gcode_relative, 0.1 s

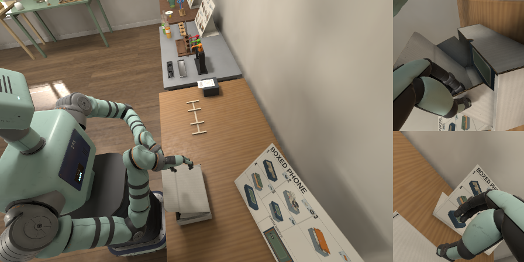R 448 -42 1024, 18 0 -98, 98 4 18, 48, tips 13 9 105, 18 69 105, 3 70 105. L 412 33 899, 81 -12 -57, 5 99 -14, 0, tips 13 -32 104, 18 -43 104, 3 -45 105. Base. Camera 515 -382 1692, 2 61 -79, 98 -15 -9

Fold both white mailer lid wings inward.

T1 G91 G1 X0.0 Y0.0 Z0.0 A0.0 B0.0 C0.0 S47.9
T2 G91 G1 X-0.8 Y0.3 Z1.3
T2 M100 (thumb) -4.8 11.1 3.4
T2 M100 (index) 0.7 -7.6 2.9
T2 M100 (middle) -0.3 -4.9 1.9
